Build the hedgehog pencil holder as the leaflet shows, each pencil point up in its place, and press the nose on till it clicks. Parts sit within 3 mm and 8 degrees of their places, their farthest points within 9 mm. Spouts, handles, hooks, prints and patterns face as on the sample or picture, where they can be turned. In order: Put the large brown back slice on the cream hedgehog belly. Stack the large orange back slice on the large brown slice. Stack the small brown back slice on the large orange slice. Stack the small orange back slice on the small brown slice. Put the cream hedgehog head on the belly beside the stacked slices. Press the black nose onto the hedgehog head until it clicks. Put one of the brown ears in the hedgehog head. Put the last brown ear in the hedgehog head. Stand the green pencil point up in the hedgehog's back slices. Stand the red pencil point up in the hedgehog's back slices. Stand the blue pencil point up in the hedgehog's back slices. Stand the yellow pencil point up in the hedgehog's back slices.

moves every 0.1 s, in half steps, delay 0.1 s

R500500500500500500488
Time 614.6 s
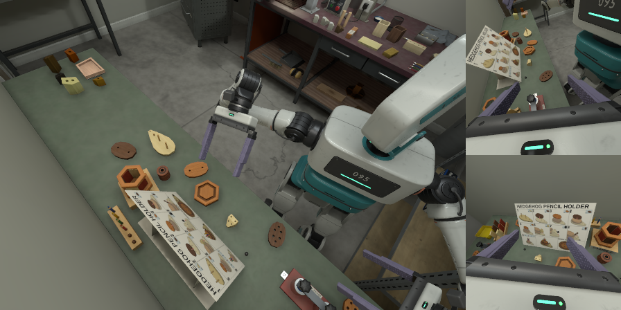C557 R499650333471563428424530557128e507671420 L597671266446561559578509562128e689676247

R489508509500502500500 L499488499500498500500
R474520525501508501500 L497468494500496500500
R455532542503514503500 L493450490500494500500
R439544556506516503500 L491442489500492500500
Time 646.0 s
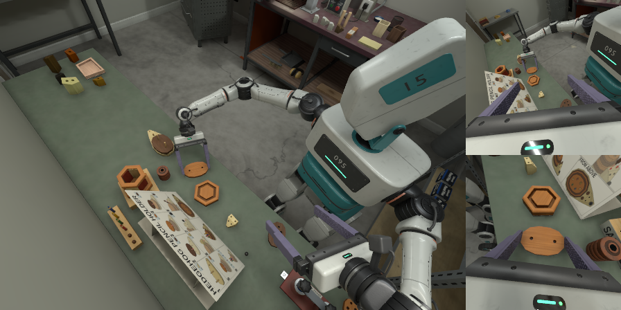C557 R473734374520577439405500469110e526672449 L546634291469561573594509532128e614652235

R500500500500500500490
R500500500500500500490
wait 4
R499478501
R494456503500504500500
R479446513500516500500
R464448524500528500500
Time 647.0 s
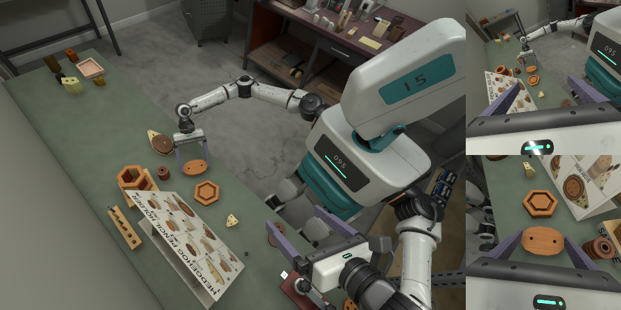C557 R472728375518577439404500472110e526670450 L546634291469561573594509532128e614652235

R454452528500534500500
R453454530499536501500
R451456531499536501500
R451458531500536500500
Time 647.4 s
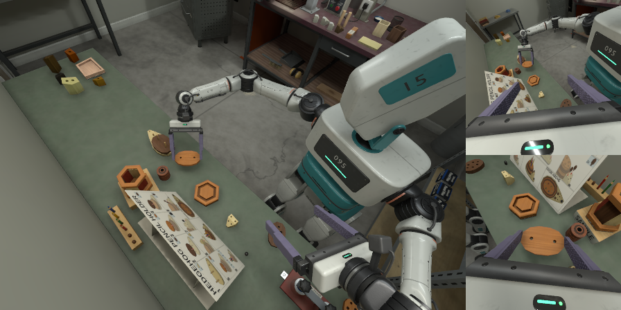C557 R463717381502577436400500497110e529666455 L546634291469561573594509532128e614652235

R451464531500536500500
R450468533500536500500
R449474537500536500500
R447480538500536500500
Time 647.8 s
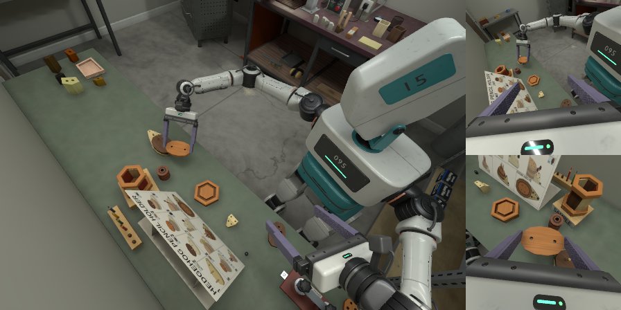C557 R452710389485577438403501524110e532663459 L546634291469561573594509532128e614652235

R446490540500536500500
R445498541501536501500
R443504543501536501500
R443510543500536503500
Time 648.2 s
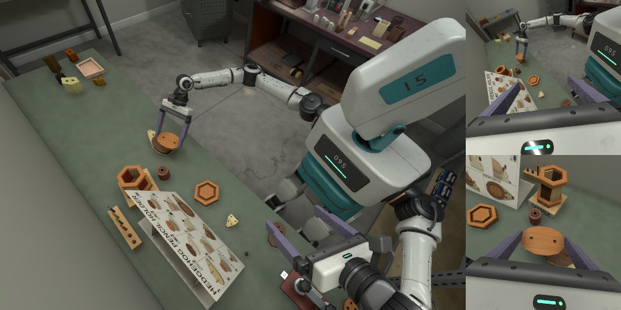C557 R440708398469577444413500550110e532661459 L546634291469561573594509532128e614652235

R445514541499534501500
R452516537500530500500
R467522524500520500500
R483528512501510501500
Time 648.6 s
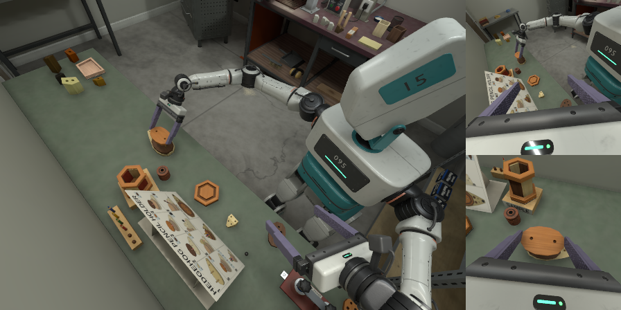C557 R429711406456577453427501569110e531662458 L546634291469561573594509532128e614652235

R496520504
hold
R501500501
hold
hold
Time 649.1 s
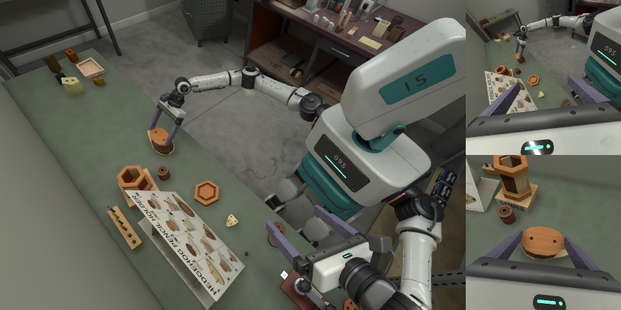C557 R428715407455577455429500571110e531663458 L546634291469561573594509532128e614652235

R500504500
R501508499499500499500
R501510499
R500512500
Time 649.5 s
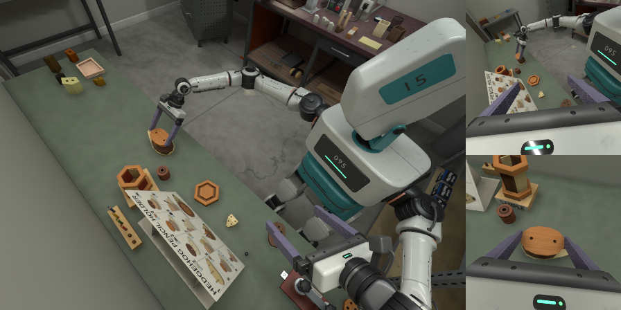C557 R428716407455577454429501571110e531664458 L546634291469561573594509532128e614652235

R500516500
R503520500
R501526501
R500528500
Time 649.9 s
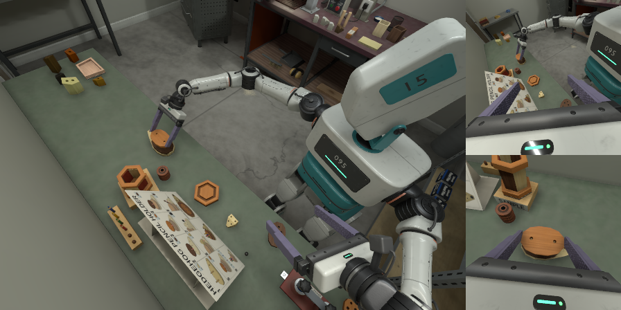C557 R428718407454576454429500571110e531664458 L547634291469561573594509532128e614652235

R501522501
hold
hold
hold
R500518500
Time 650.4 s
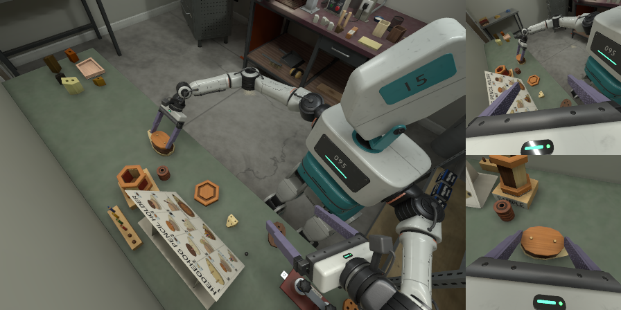C557 R428721407454576454429500571110e531665458 L547634291469561573594509532128e614652235

R500530500
R503534500
R503532500
R501522501
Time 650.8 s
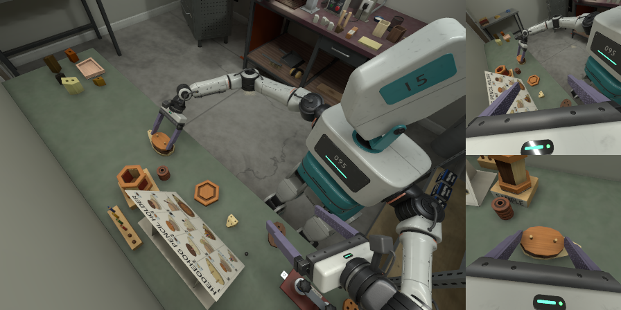C557 R428724407454576454429500571110e531666457 L547634291469561573594509532128e614652235

hold
hold
R500504500
R500502500501500499513
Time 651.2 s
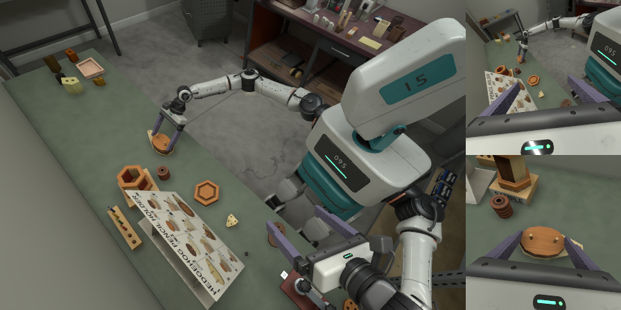C557 R428726407454576454429500571110e531667457 L547634291469561573594509532128e614652235

R500500500
hold
hold
hold
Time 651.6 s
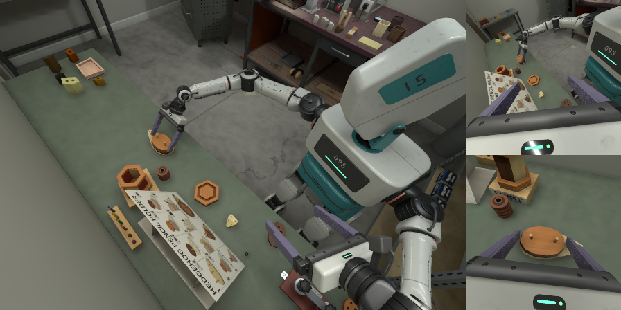C557 R428726407455577455429500571123e531666457 L546634291469561573594509532128e614652235

hold
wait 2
R500478500
R501452499500498500500
R506428497500490500500
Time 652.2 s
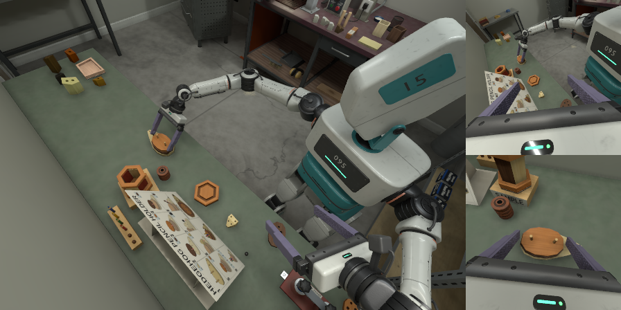C557 R428722407455577454429500570123e531666457 L546634291469561573594509532128e614652235

R512420490500480500500
R536438471500472500500
R561464447500464500500
R577482436500462500500
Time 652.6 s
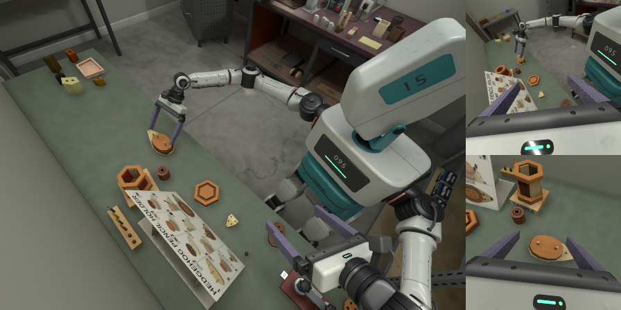C557 R434708402463577448418500558123e531663457 L546634291469561573594509532128e614652235

R586490432499464499500e512488517
R590494428499464499500
R590496428500464500500
R590500428501464499500
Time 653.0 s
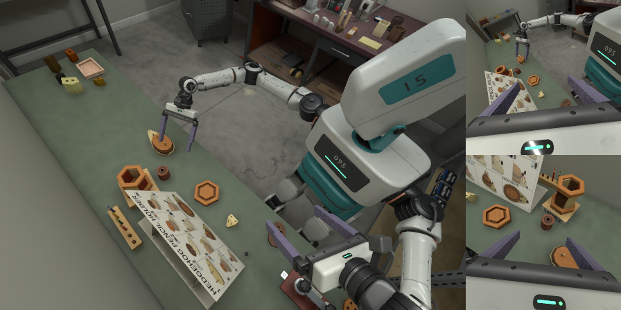C557 R452706387479577439406500533123e534660461 L547634291469561573594509532128e614652235

R589500430499464499500
R590500431499464499500
R589500432499466499500
R590500431499466499500
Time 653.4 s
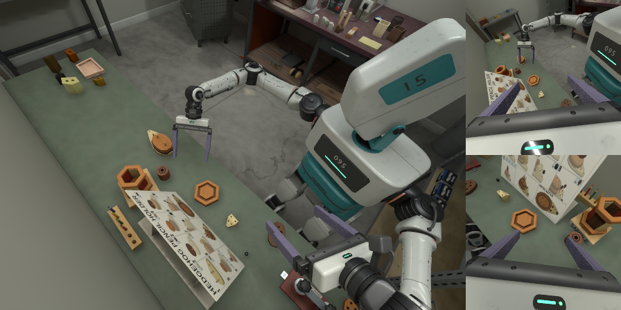C557 R472706372495577436400500507123e534661461 L546634291469561573594509532128e614652235

R590500431500464500500
R589500432500464500500
R589500432499466499500
R589500432500466497500e473512464
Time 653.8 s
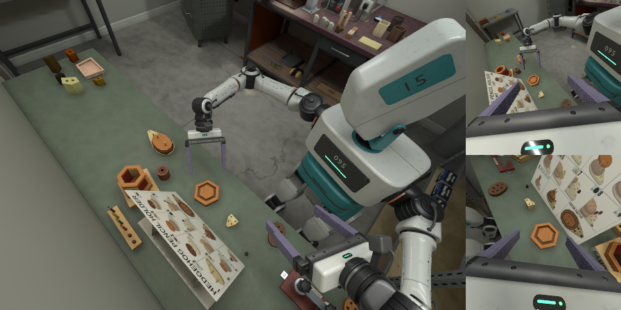C557 R491706356512577437402500481123e531663457 L546634291469561573594509532128e614652235

R589500432500464500500e470510458
R589504435500464500500e469512451
R589508435499464499500
R587510434499466499500
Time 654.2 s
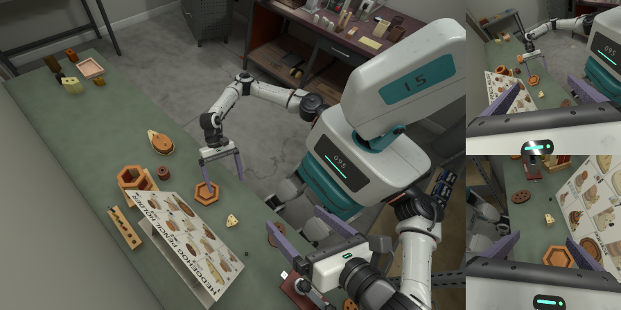C557 R511707342529577443410500456123e524666449 L546634291469561573594509532128e614652235

R587514437500466500500
R586518438500464500500
R584522437500464500500
R583528438500466500500
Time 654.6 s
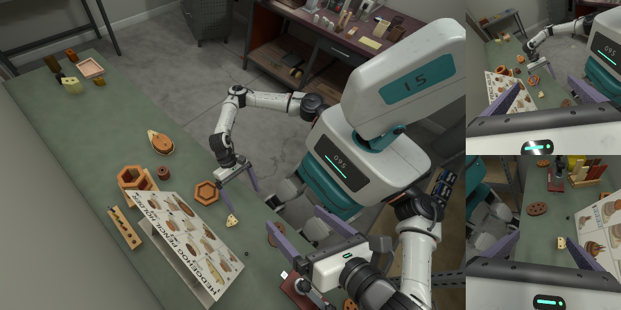C557 R530710327543577452426500433123e518671434 L546634291469561573594509532128e614652235

R583532438499466499500
R583534441499466499500
R582536442500466500500
R579536443500466500500
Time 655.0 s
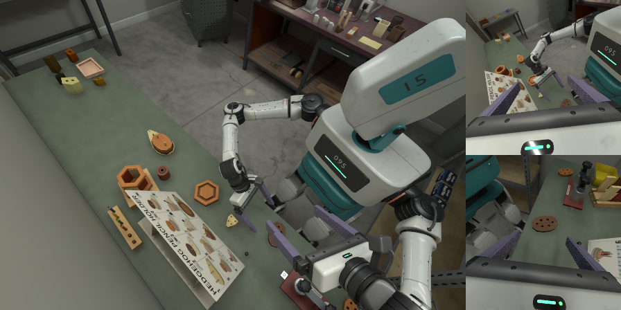C557 R548717314554576465446501416123e515677414 L546634291469561573594509532128e614652235

R573536446499468501500e510512408
R557528457499476501500
R539518471499484501500
R521510487500492500500
